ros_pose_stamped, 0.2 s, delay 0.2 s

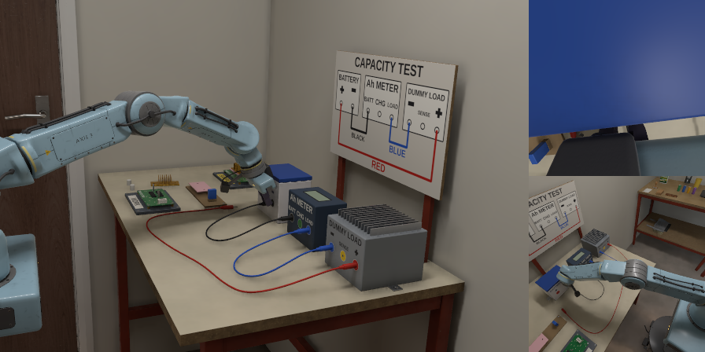R 789 263 60, 40 0 -91, 0 -100 0, 10. Base. Camera 183 -1134 551, 38 89 -27, 92 -39 3
pose: {position: {x: 0.7891, y: 0.2634, z: 0.0600}, orientation: {x: 0.978, y: 0.000, z: 0.207, w: 0.001}}
gripper: {position: 0.0105}
base: {forward: 0.0000, left: 0.0000, turn_left: 0.000}

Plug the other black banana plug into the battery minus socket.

pose: {position: {x: 0.7904, y: 0.2636, z: 0.0587}, orientation: {x: 0.977, y: 0.001, z: 0.211, w: 0.001}}
gripper: {position: 0.0000}
base: {forward: 0.0004, left: 0.0000, turn_left: 0.000}
